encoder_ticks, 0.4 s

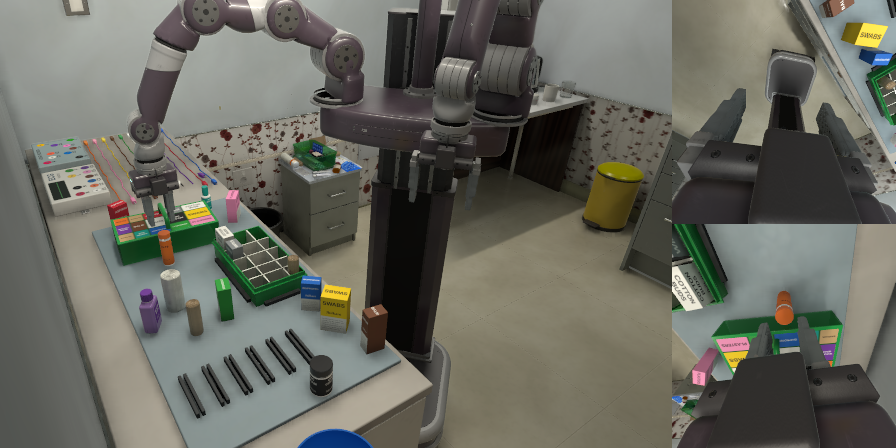R joints 51 57 14 82 0 26 -102, 339 -538 143, 0 0 -100, 77 -64 0, 36. L joints -18 12 22 123 0 23 18, 336 100 299, 0 0 -100, 0 -100 0, 94. Torso joints 869. Base. Camera 1185 134 718, -83 -24 -50, -28 96 2
2632,2697,2212,2986,2048,2343,892,36,1847,2187,2300,3447,2048,2307,2249,94,869,0,0,2048

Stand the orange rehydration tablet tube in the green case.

2632,2754,2219,2946,2048,2320,894,36,1846,2187,2300,3446,2047,2308,2250,94,869,0,0,2048
